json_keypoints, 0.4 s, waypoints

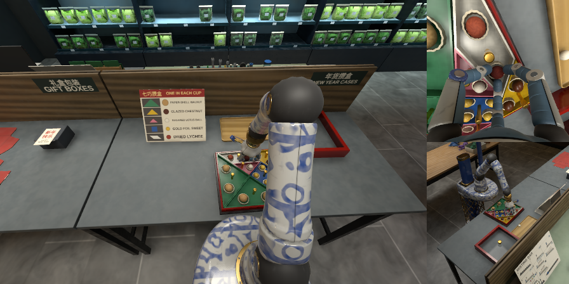R 521 -45 42, 20 -1 -98, 49 -87 11, 25, tips 0 -21 146, 17 9 146, -18 10 146. Base. Camera 18 147 749, 65 -3 -76, -5 -100 0
{"arm": {"points": [496.3, -43.6, 159.4, 509.9, -25.3, 39.5, 531.7, -64.1, 44.4], "thumb": [0.0, -20.7, 146.0], "index": [17.1, 9.3, 145.6], "middle": [-18.4, 10.1, 145.9]}, "base": [0.0, 0.0, 0.000]}

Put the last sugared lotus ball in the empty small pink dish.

{"arm": {"points": [503.3, -48.1, 196.5, 517.0, -27.0, 76.6, 540.9, -69.6, 81.9], "thumb": [0.0, -22.9, 147.0], "index": [19.1, 11.3, 146.6], "middle": [-19.3, 11.3, 146.8]}}
